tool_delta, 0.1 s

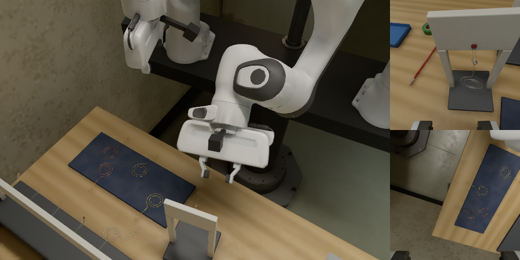R -98 520 620, 3 100 -5, -21 -4 -98, 80. L 46 672 398, -20 56 -80, -95 8 30, 40. Camera 851, 0 79 61, 100 1 0

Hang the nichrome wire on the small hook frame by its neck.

R500500500 L496486491494496498500
